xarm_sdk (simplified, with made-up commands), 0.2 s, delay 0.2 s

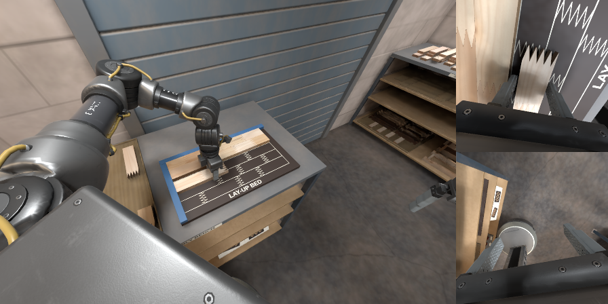R 506 -330 231, 0 0 -100, 0 -100 0, 110. L 464 301 40, 0 0 -100, -55 -84 0, 54. Base. Head 29 49. Camera 120 38 647, 58 32 -75, 48 -88 0
right.set_servo_cartesian([505.8, -330.2, 230.8, -180.0, 0.1, 0.0])
right.set_gripper_position(850)
left.set_servo_cartesian([463.8, 300.6, 39.9, -179.9, 0.0, -33.2])
left.set_gripper_position(416)
base.move(0.0, 0.0, 0.0)
head.move(28.8, 48.5)

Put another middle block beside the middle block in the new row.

right.set_servo_cartesian([505.7, -330.2, 231.5, -180.0, 0.0, 0.0])
left.set_servo_cartesian([434.3, 333.7, 73.4, -179.8, 0.0, -27.5])
left.set_gripper_position(447)
base.move(0.2, 0.0, -0.1)
